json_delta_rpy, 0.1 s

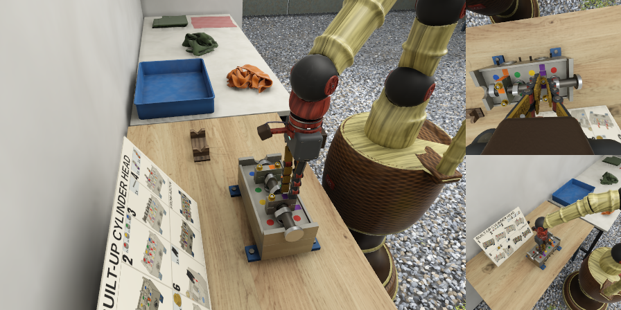R 476 248 161, 1 1 -100, 8 100 1, 12. Base. Camera 713 703 659, -16 -76 -63, -98 19 1

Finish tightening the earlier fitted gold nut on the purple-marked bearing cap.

{"arm": {"rotation": {"roll": 0.1, "pitch": -0.2, "yaw": -10.8}, "grip": 0.00}}
